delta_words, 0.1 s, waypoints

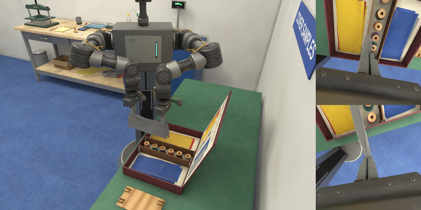R -138 745 1031, 0 100 0, -44 0 -90, 2. L 30 743 948, 0 100 0, -43 0 -90, 2. Base. Camera 1752, 0 56 83, 100 0 0

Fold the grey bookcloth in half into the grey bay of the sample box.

R down 2 near 4 tipaway 0 open 2 L down 2 near 4 tipaway 1 open 1 B587500502
